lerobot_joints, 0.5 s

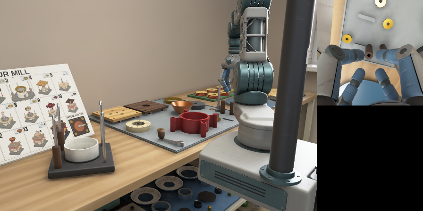R joints 50 1 6 111 -1 63 -20, 381 -381 134, 0 1 -100, 87 -49 -1, 36, tips 0 -28 158, 28 0 157, 0 28 158, -27 0 157. Torso joints 586. Base. Camera -274 786 397, 67 -70 -26, -72 -69 0
{"j1.pos": 49.8, "j2.pos": 0.5, "j3.pos": 6.1, "j4.pos": 111.3, "j5.pos": -0.6, "j6.pos": 63.2, "j7.pos": -20.3, "grip.pos": 23, "thumb_x.pos": 0.0, "thumb_y.pos": -27.6, "thumb_z.pos": 157.6, "index_x.pos": 27.6, "index_y.pos": 0.0, "index_z.pos": 157.1, "middle_x.pos": 0.0, "middle_y.pos": 27.8, "middle_z.pos": 157.6, "ring_x.pos": -27.4, "ring_y.pos": 0.0, "ring_z.pos": 157.3, "t1.pos": 586.4, "forward.pos": 0.0, "left.pos": 0.0, "turn_left.pos": 0.0}

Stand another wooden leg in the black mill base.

{"j1.pos": 50.2, "j2.pos": 0.7, "j3.pos": 8.6, "j4.pos": 113.2, "j5.pos": 0.3, "j6.pos": 58.2, "j7.pos": -21.1, "grip.pos": 23, "thumb_x.pos": 0.0, "thumb_y.pos": -28.3, "thumb_z.pos": 157.6, "index_x.pos": 27.6, "index_y.pos": 0.0, "index_z.pos": 157.1, "middle_x.pos": 0.0, "middle_y.pos": 27.8, "middle_z.pos": 157.6, "ring_x.pos": -27.5, "ring_y.pos": 0.0, "ring_z.pos": 157.3, "t1.pos": 586.5, "forward.pos": 0.0, "left.pos": 0.0, "turn_left.pos": 0.0}
